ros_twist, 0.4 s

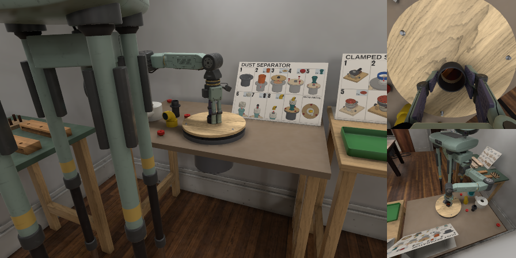R 386 -400 65, -1 0 -100, -96 -28 1, 57. Base. Camera -599 -297 437, 92 -1 -40, -3 -100 -5

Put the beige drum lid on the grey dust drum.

twist: {linear: {x: 0.000, y: 0.000, z: -0.024}, angular: {x: 0.00, y: 0.00, z: 0.00}}
gripper: {position: 0.047}
cmd_vel: {linear: {x: 0.000, y: 0.000}, angular: {z: 0.000}}
